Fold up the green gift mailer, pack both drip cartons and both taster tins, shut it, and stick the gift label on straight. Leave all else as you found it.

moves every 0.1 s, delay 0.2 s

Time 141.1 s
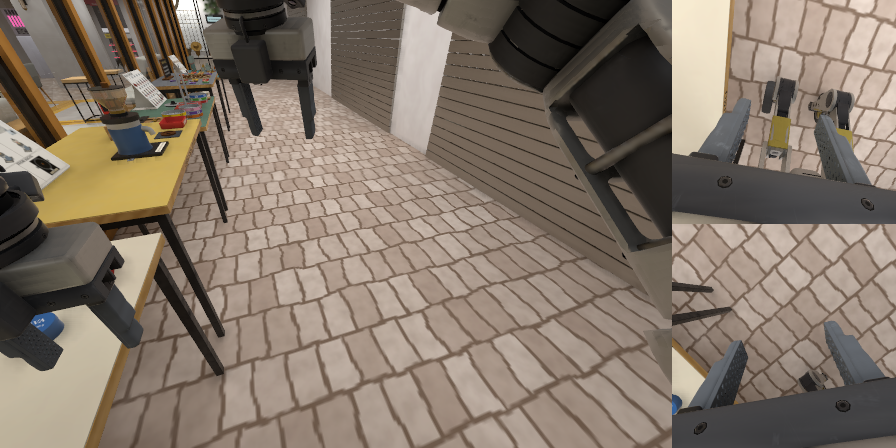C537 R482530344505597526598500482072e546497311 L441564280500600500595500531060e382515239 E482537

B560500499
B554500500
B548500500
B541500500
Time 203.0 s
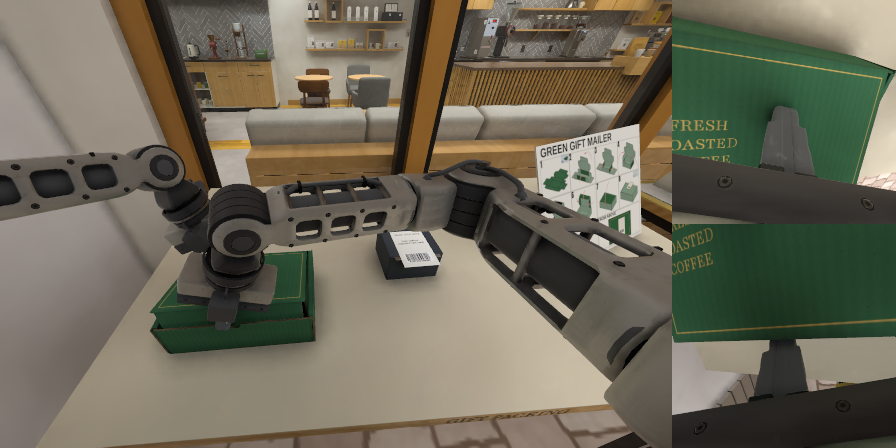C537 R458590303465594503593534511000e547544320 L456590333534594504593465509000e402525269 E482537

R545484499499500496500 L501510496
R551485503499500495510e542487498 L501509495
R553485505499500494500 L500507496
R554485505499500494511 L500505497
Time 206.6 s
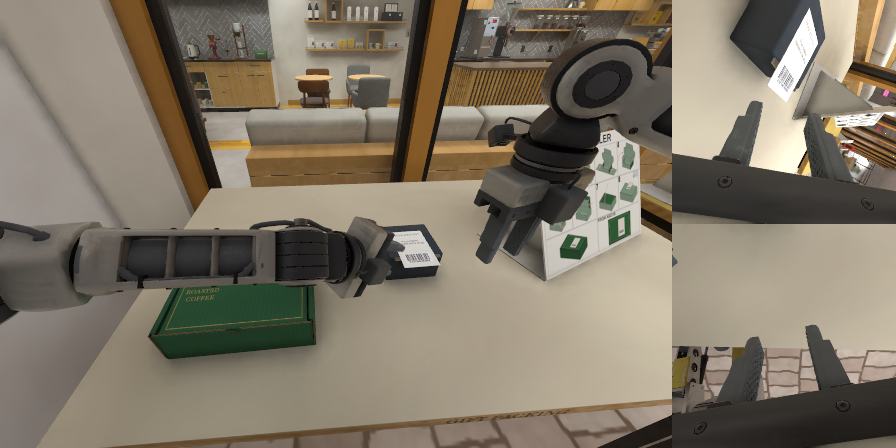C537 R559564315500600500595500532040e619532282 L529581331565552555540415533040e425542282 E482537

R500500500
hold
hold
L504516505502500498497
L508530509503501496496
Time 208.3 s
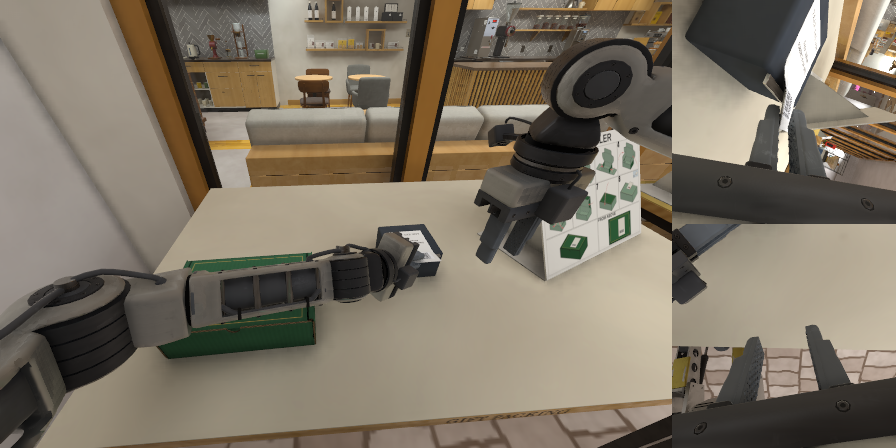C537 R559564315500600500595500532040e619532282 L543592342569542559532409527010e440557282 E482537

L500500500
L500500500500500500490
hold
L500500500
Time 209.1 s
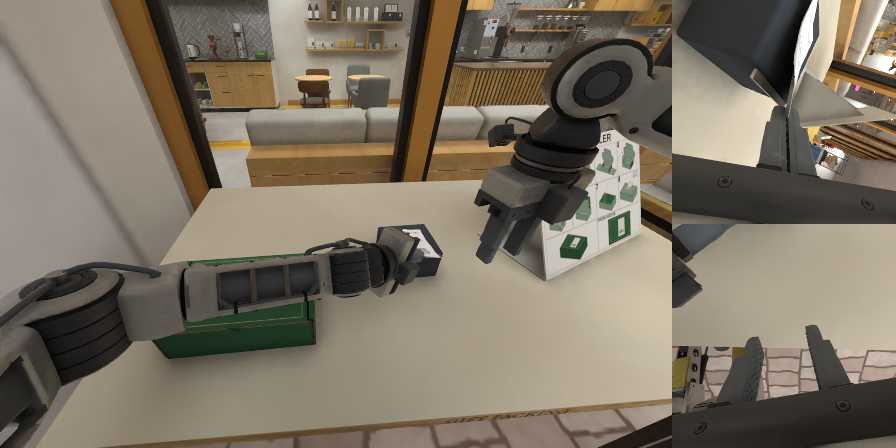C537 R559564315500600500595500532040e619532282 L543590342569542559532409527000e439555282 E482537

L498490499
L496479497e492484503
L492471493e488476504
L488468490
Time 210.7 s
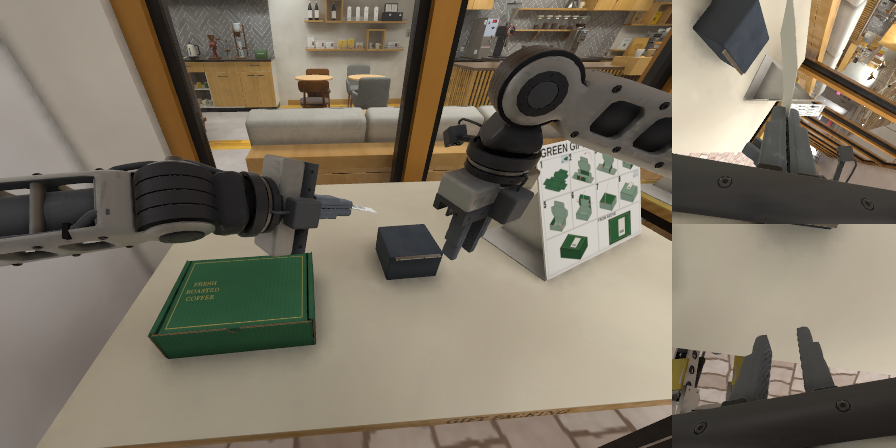C537 R544566319499600506588498547025e611531295 L503552328572539558517410540000e398527266 E482537

R449510516501487510500 L454505491495498494500e473491460
R452511516499488513496 L455510491495498494500e475511461
R453511515497489515500 L454515490494498494500e476532460
R453511515496489516494 L453518489494498494500e480538458
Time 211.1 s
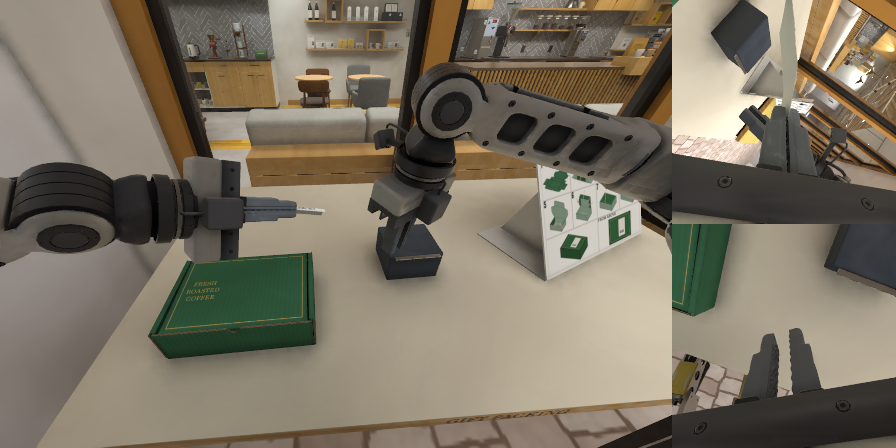C537 R521569325488599509577503564012e597532308 L483551324574536557507412547000e385523249 E482537

R453510516495489517500 L453518489494499494500
R457510515496491516500 L457517491495499494500
R474506510498495510500 L474511494497499496500
R491502504 L491504498
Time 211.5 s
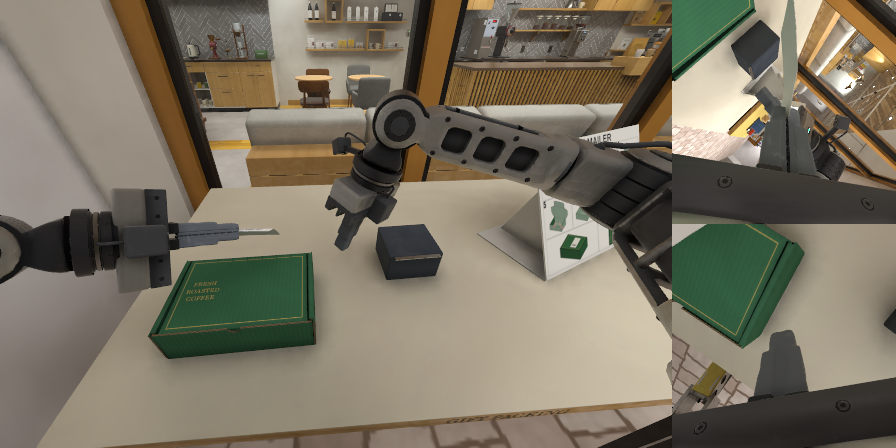C537 R501574331466594499562523575000e588538313 L463558319576534556497416555000e377537232 E482537

hold
hold
L500500500
hold
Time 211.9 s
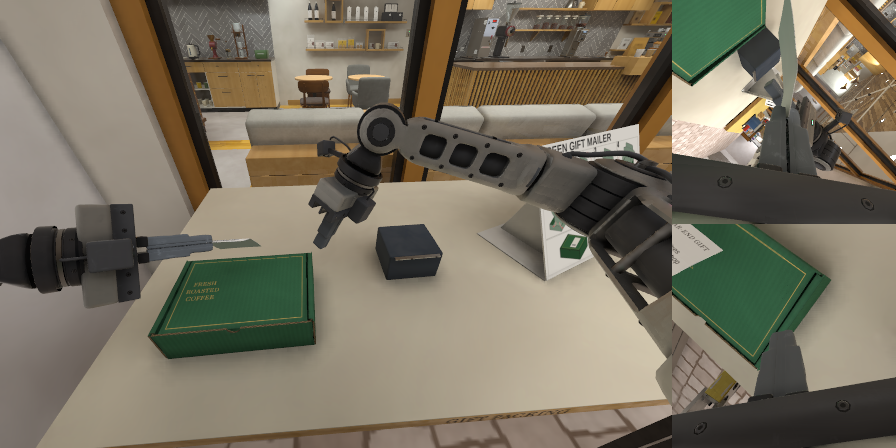C537 R494576334458591496556530577000e584541315 L456560317576533556494418557000e376541226 E482537

L501507500503500501500
R500500501 L501519501507499501500
L500527500508498501500
R499500501 L500528500
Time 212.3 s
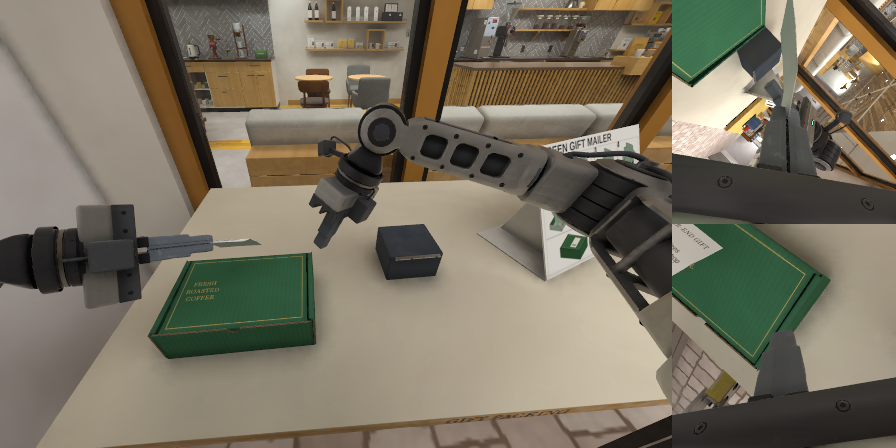C537 R494576334458591496556530577000e584541314 L456561318576532556494417556000e376542226 E482537

L500525500
L500522500
R490502500 L500518498498500500500
R471507501 L500513496496500500500
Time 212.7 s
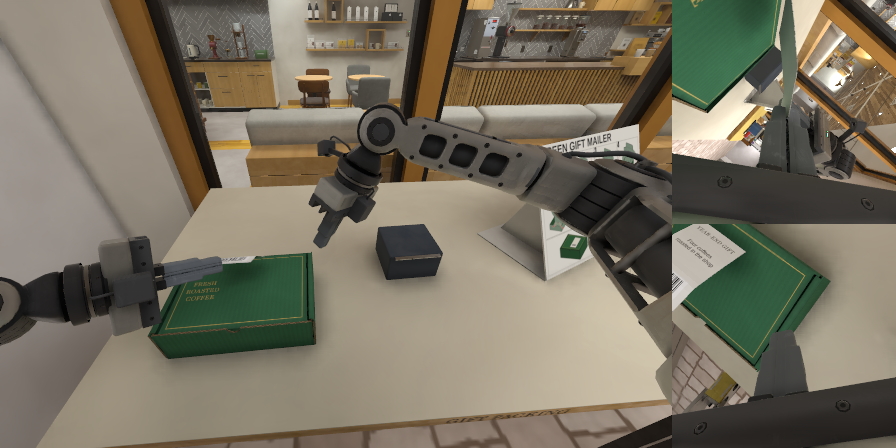C537 R494576334458591496556530577000e584541315 L456573318575529560494413549000e377549224 E482537

R456511502500499500500 L500510494495500500500
R452511502e458501512 L500509494494500500500
R452511502 L501510495494500499500
R453511503 L501510496494500499500
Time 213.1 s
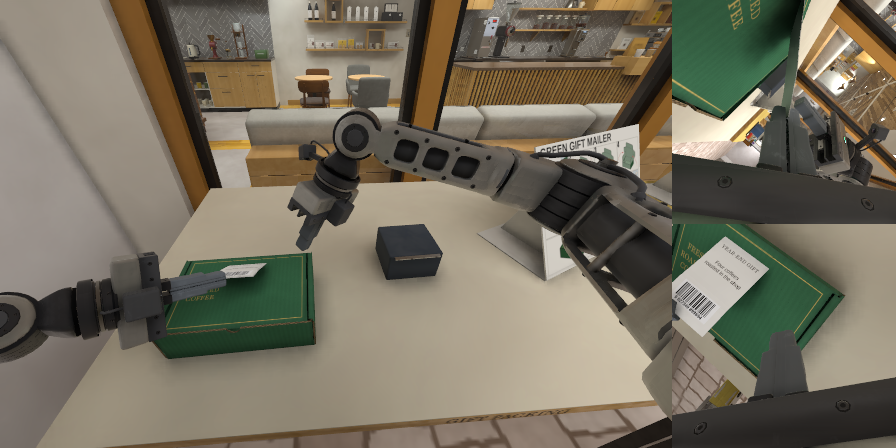C537 R483578335458591495556530577000e574542318 L456579316575532559494416553000e377550224 E482537

R457512502 L500511497494500499500
R464513501 L500510498495501500500e500497504
R474515500 L501508498496501500500
R484517499 L500504500498500500500
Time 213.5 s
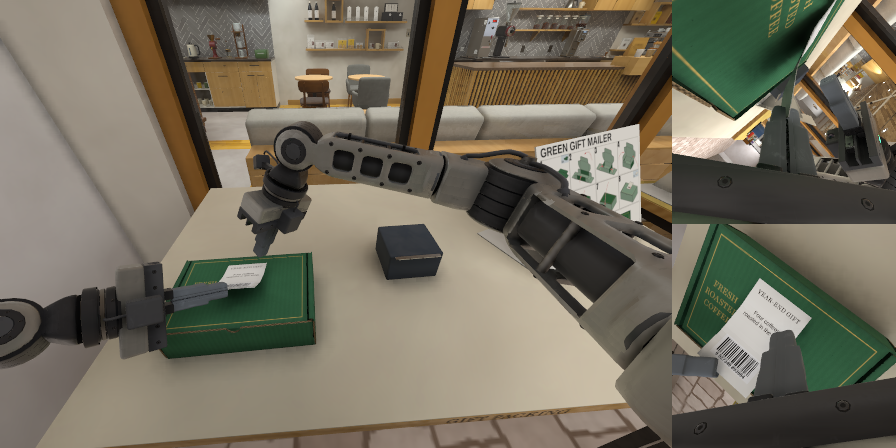C537 R464583335458591495556530578000e556543321 L457583314575536556493421561000e377550224 E482537

R490518499
R492518499
R494514499 L500500500500500500510
R498507499 L500499500500500500509
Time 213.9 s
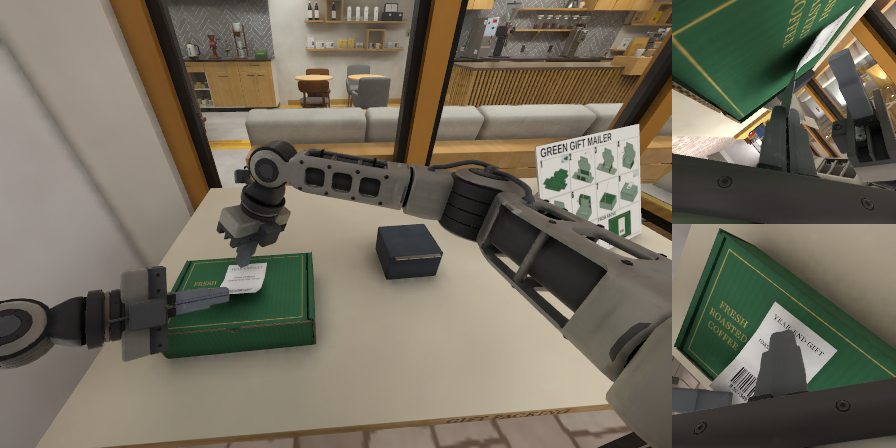C537 R455590335458591495556530578000e548546320 L457585314576538554493423564000e377549225 E482537

hold
hold
hold
hold
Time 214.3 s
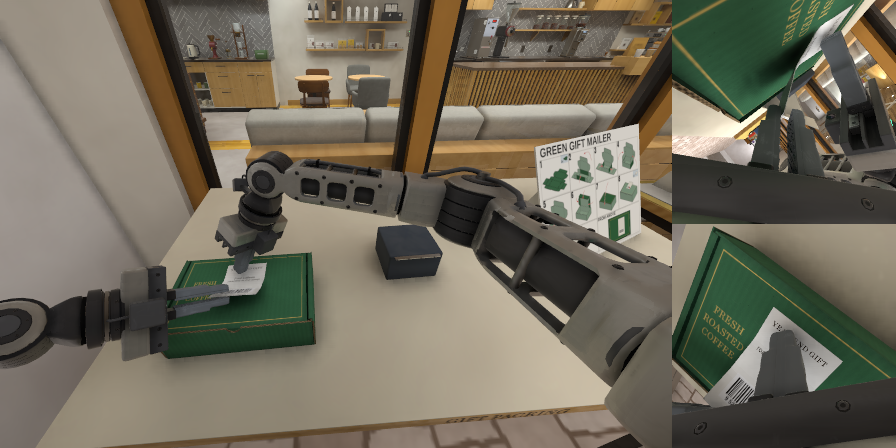C537 R454593335458591496556529578000e547548320 L457585314575538554493423563009e377549225 E482537

L500497497
L501491491
L501487487
L501486485
R499503500499500500500 L494484485500500500510
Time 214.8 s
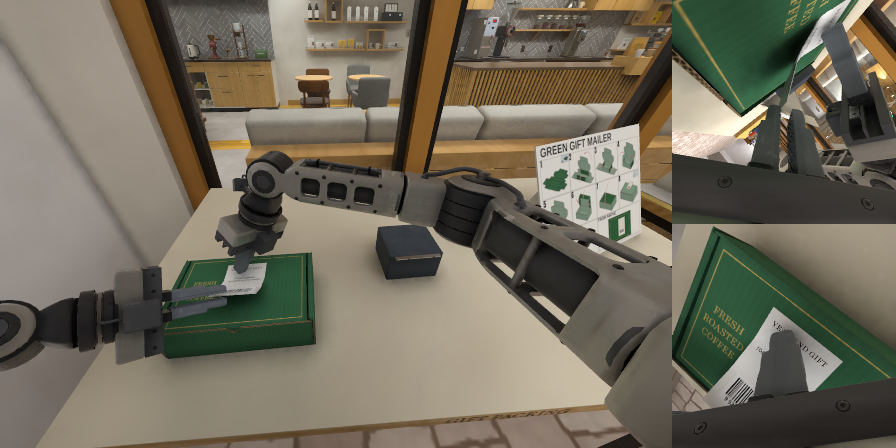C537 R454593335458591496556529578000e547548320 L457583311575538554493423564009e376548224 E482537

L481478485
L472474485499500500510
L469473485
L469473486500501499511
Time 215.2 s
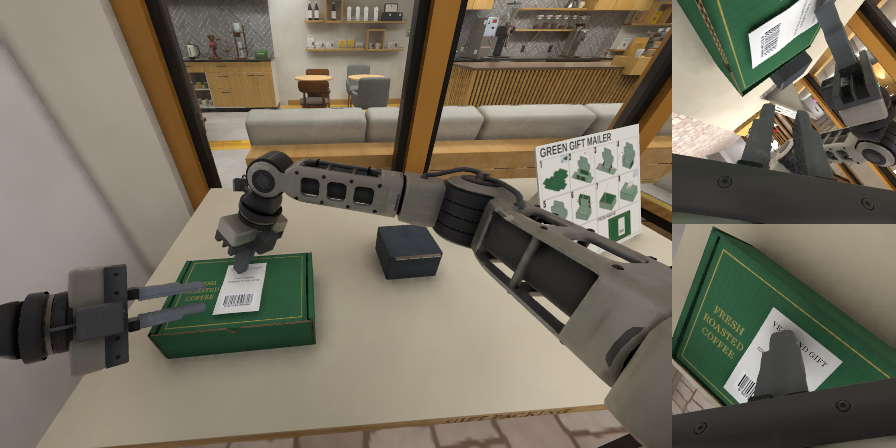C537 R454593335458591495556530577000e546548320 L452574305575538554493423563028e375544216 E482537

L469473486
L469473485500500500510
L468473485
L475480489
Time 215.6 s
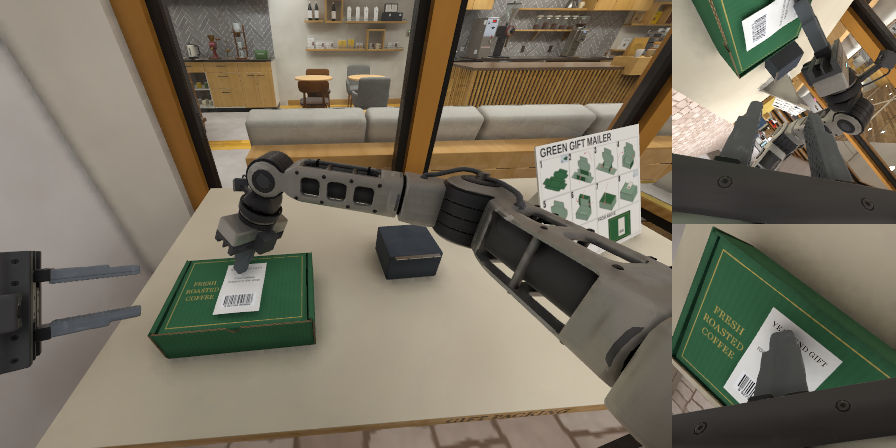C537 R454593335458591495556530577000e546548320 L438563298576538554493423564049e375538202 E482537

L488490496
hold
hold
hold
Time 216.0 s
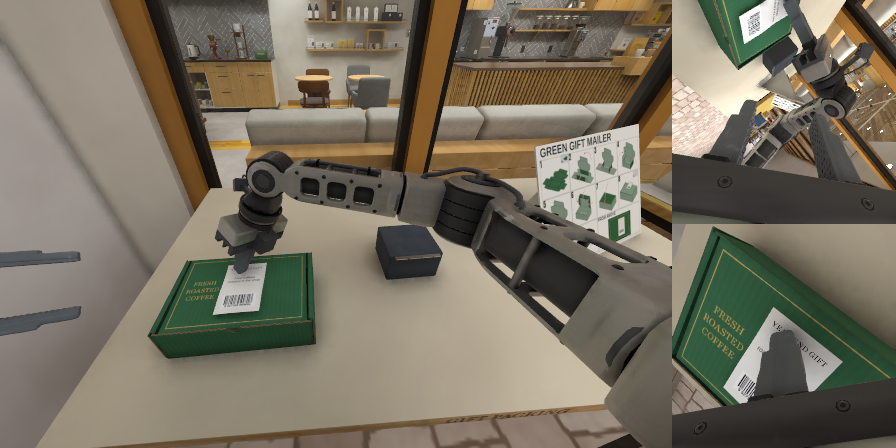C537 R454593335458591495556530577000e546548320 L430555294575538554493423564050e376535194 E482537

hold
hold
L499502501
hold
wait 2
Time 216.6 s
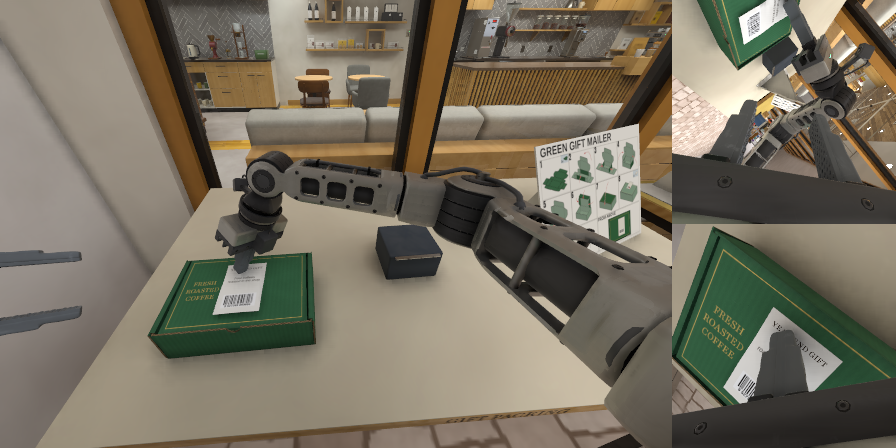C537 R454593335458591495556530577000e546548320 L430556294575538554493423564050e376535194 E482537

R500495497
R500489492 L500500500
R501491479e507495501
R504500470e510498501
R503509478
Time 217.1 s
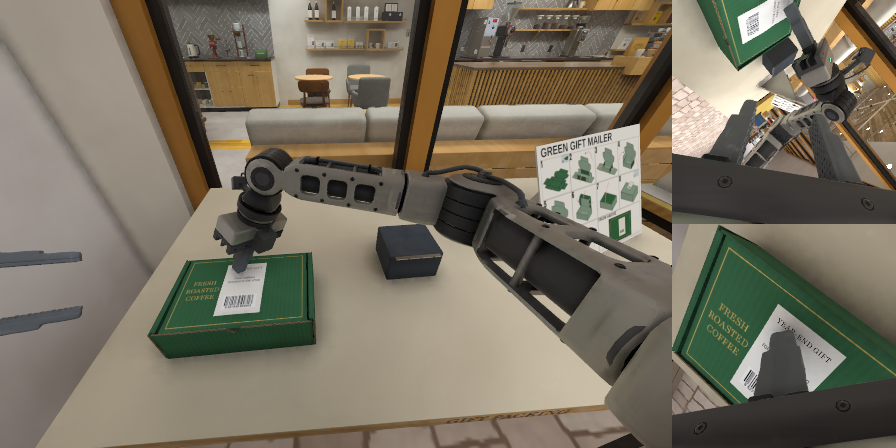C537 R454591333458591495556530577000e547547320 L430556294575538554493424564050e376535194 E482537

R501512492
R500508499
R500502500
R500495497
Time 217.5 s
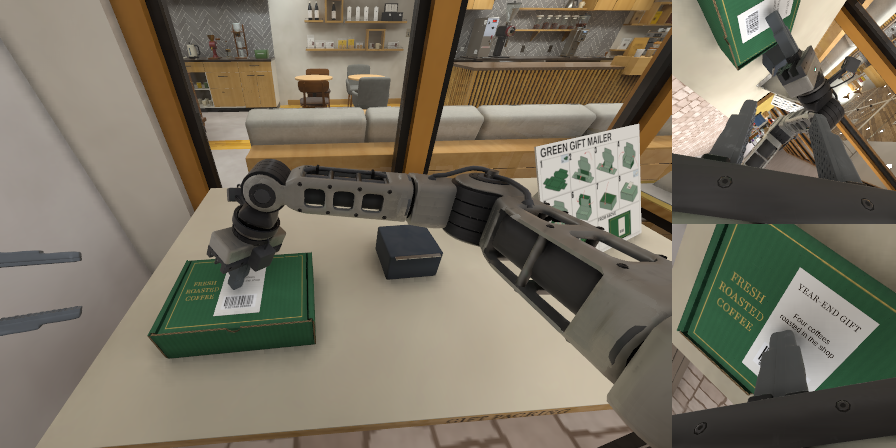C537 R455593325458591495556530577000e549548320 L430556294575538554493423564050e376535194 E482537

R501489492
R502491481
R503501472
R503509479
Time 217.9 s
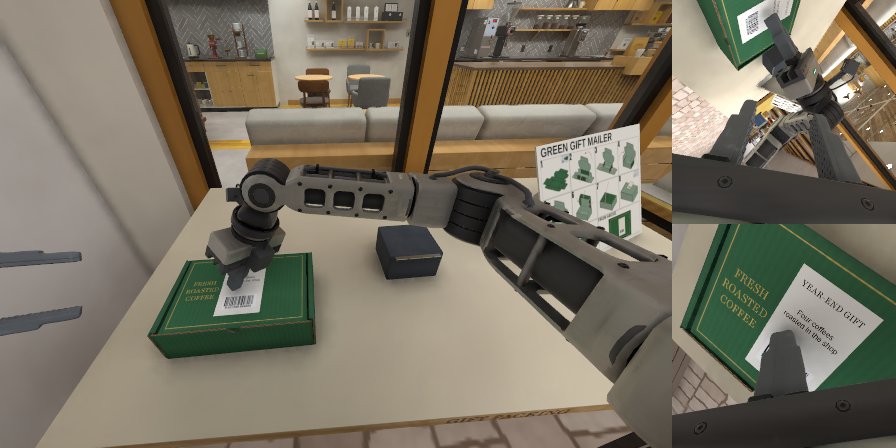C537 R455591323458591495556530577000e550547320 L430556294575538554493423564050e376535194 E482537

R501512492
R500508499
hold
hold
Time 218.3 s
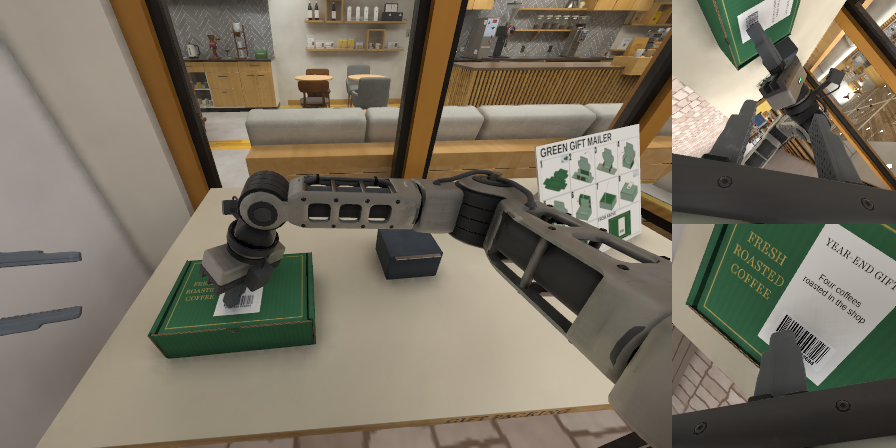C537 R456594315458591495556530577000e551548320 L430556294575538554493423564050e376535194 E482537

R500491500
R502480501500500500522
R508472502e508482503
R515472504500500500536e513484502
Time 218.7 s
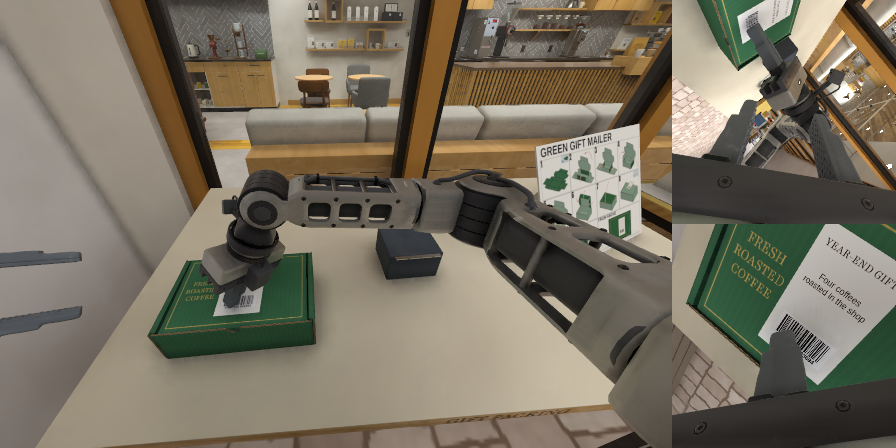C537 R456591315458591495556530577000e551548320 L430556294575538554493423564050e376535194 E482537

R520472506e518487501
R523473506500500500529e521488500
R525473506e522487500 Le500502500
R523475505e521489499
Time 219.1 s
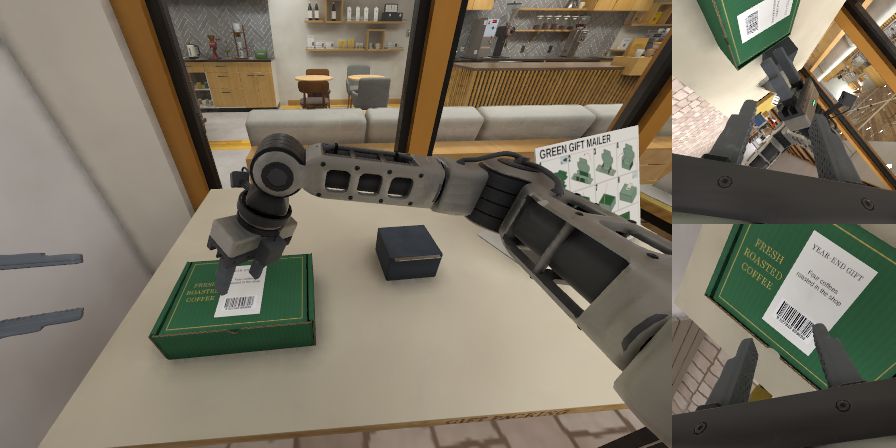C537 R463580317458591495556530577066e556543321 L430557294575538554493423564050e376535194 E482537

R514485503e512494499
R505494501e502495500
Le500501500
hold
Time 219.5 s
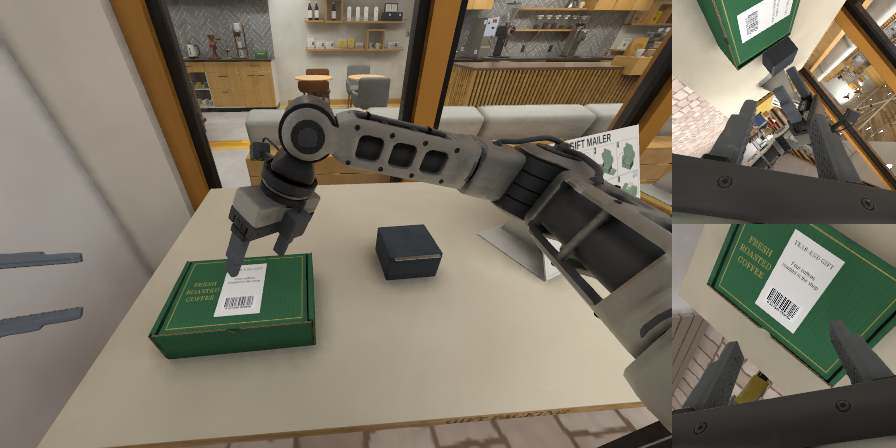C537 R471571319458591495556530577080e564538320 L430556294575538554493423564050e376535194 E482537

hold
hold
hold
hold
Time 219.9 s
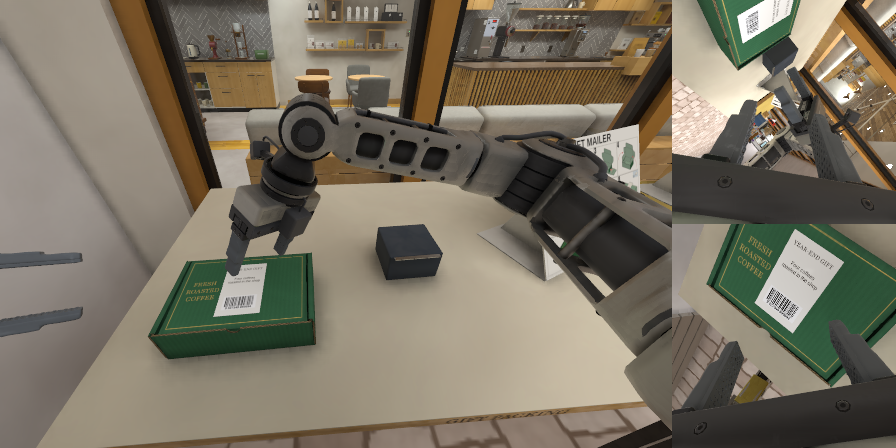C537 R471571319458591495556530577080e564537320 L430556294575538554493423564050e376535194 E482537

hold
hold
hold
hold
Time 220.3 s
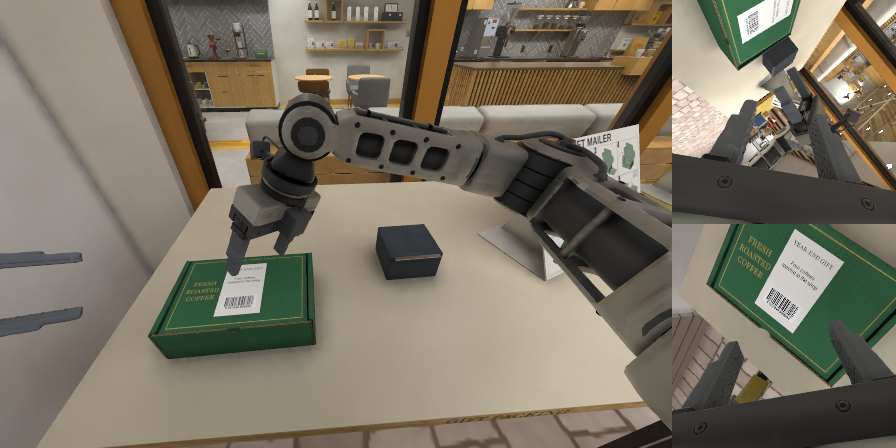C537 R471571319458591495556530577080e564537320 L430556294575538554493423564050e376535194 E482537

hold
hold
hold
hold
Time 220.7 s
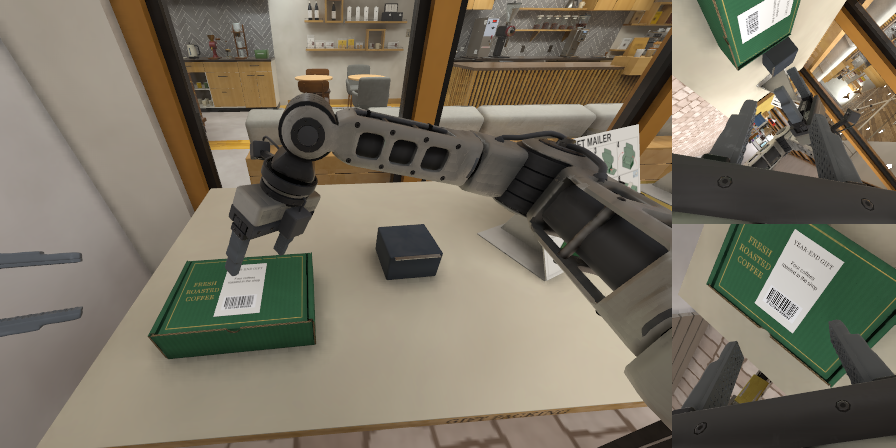C537 R471571319458591495556530577080e564537320 L430556294575538554493423564050e376535194 E482537

done
